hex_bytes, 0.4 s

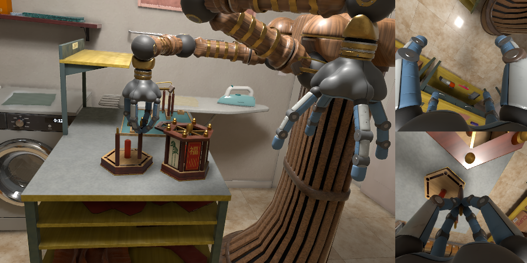R -168 364 1018, 0 100 0, -29 0 -96, 9, tips 0 -14 178, 14 0 178, 0 14 178, -14 0 178. L 297 204 569, 0 100 0, -2 0 100, 195, tips 0 110 179, 110 0 179, 0 -110 179, -110 0 179. Base. Camera 544, 3 33 94, 99 -10 0

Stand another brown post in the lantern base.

8047FC89D84D821800FFF8008008008008008008008008008008008008007FC802800800800000800800800800800800800800800800800800800800800
